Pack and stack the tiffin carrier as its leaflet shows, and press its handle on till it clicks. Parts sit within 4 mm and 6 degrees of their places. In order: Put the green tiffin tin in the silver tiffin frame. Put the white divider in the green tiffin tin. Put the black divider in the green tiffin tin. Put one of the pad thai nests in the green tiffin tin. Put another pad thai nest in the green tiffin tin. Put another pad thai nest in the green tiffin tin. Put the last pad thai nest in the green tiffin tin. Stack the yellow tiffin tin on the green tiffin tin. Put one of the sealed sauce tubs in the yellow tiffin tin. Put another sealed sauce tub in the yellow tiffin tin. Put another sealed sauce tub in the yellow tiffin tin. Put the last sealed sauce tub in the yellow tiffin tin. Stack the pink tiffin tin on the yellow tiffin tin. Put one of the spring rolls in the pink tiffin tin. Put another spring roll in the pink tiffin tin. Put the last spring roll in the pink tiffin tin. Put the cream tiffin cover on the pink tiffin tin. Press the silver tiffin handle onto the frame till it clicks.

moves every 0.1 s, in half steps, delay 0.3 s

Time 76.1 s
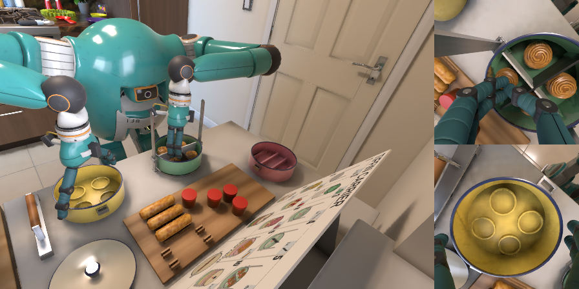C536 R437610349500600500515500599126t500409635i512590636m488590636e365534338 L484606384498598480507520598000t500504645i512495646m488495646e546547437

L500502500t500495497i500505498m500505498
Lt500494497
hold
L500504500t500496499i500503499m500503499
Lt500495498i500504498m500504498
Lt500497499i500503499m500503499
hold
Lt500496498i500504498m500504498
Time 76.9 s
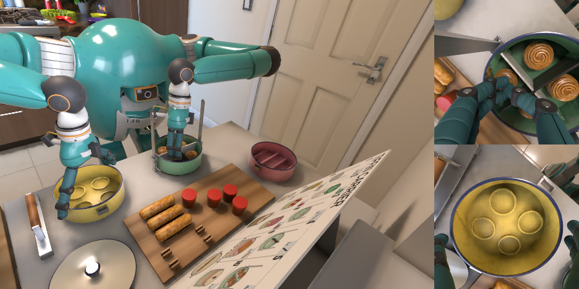C536 R437610349500600500515500599126t500409635i512590636m488590636e365534338 L484608384499598480507521598000t500503645i512496646m488495646e546547437

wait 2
L499504502t500495497i500505498m500505498
L499502504t500494497i500506498
L499502504
L499500504m500506498
L500498503m500505498
L499492502t500495498i500505498
L500488500i500504498m500504498
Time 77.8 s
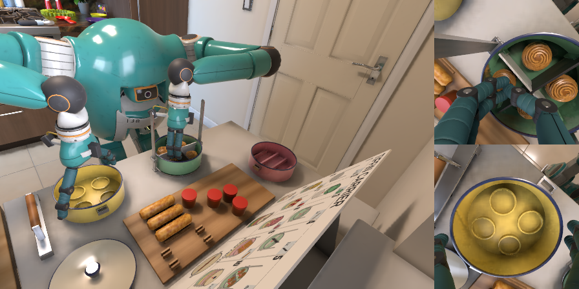C536 R437610349500600500515500599126t500409635i512590636m488590636e365534338 L484608384499598480507520598000t500503644i512496646m488496646e546547438

L500484500t500495498
L500478500t500495498
L500480500
Lt500497499i500502499m500502499
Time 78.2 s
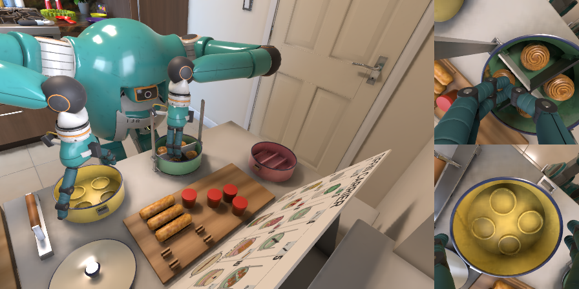C536 R437610349500600500515500599126t500409635i512590636m488590636e365534338 L484607385498598480507520598000t500503645i512496646m488496646e547547438

Lt500499500i500501500m500501500
Lm500501500
Lm500501500
L500498500t500499499
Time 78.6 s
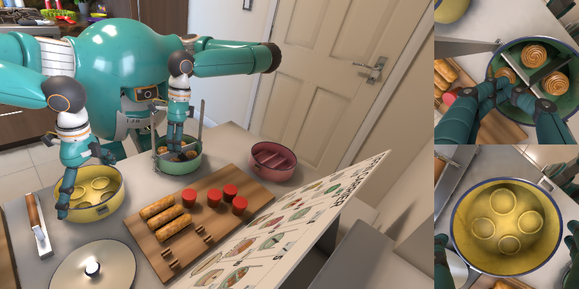C536 R437610349500600500515500599126t500409635i512590636m488590636e365534338 L484604385499598480507520598000t500503645i512496646m488496646e546545438

L502488504t500503500i500498500m500498500
L501476508t500512500i500489500m500489500
L500470513t500519500i500482500m500482500
L500472513t500517500i500483500m500483500
L501482508t500511500
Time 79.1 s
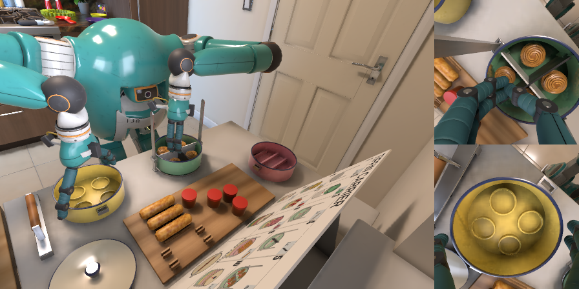C536 R437610349500600500515500599126t500409635i512590636m488590636e365534338 L484602385498598480507520598000t500506645i512495647m488494647e547544438

hold
hold
L500500500
Lt500502500i500498500m500498500
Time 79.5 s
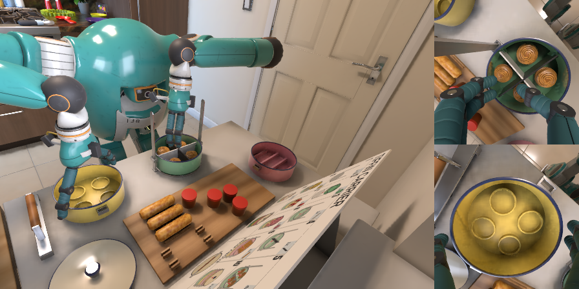C536 R437610349500600500515500599126t500409635i512590636m488590636e365534338 L484597388499598480507521598030t500524645i512477647m488477647e547541440

L500500506503500500500t500511500i500489500m500489500
L501502511507498498500t500519500i500481500m500481500
L501504514510498498500t500524500i500475500m500476500
L500506516511498499500t500526500i500473500m500473500
L500506516513498500500t500528500i500473500m500473500
L501506517513498500500t500523500i500477500m500478500
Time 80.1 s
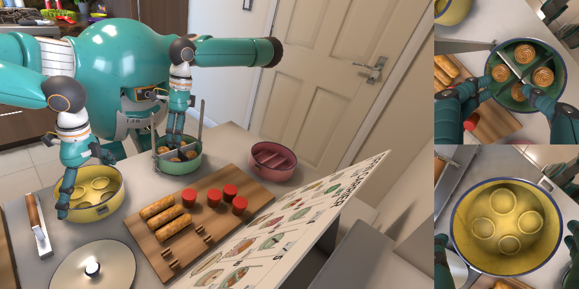C536 R437610349500600500515500599126t500409635i512590636m488590636e365534338 L484597389499598482506518598050t500535646i512467647m488467647e547541440

L503506515513498498500i500485499m500485499
L500504516513498498500t500507499i500492499m500492499
L498504514511498499500
L501504514510498501500
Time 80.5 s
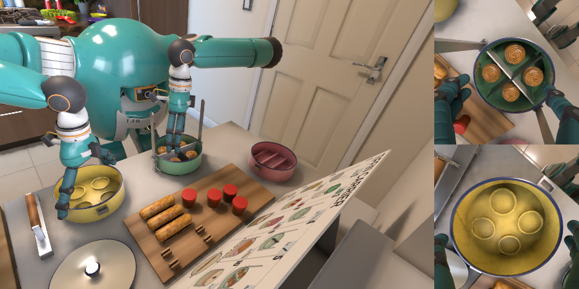C536 R437610349500600500515500599126t500409635i512590636m488590636e365534338 L484598392500600491505510599117t500568646i512434648m488434647e546541439

L502504510507500501500
hold
hold
L500516500e500500497
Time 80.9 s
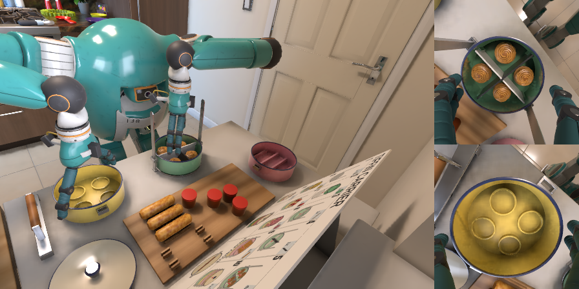C536 R437610349500600500515500599126t500409635i512590636m488590636e365534338 L484599396501600499504501600126t500575645i512426647m488426646e546541438

L500532500
L500534500
L502526501
L502522501
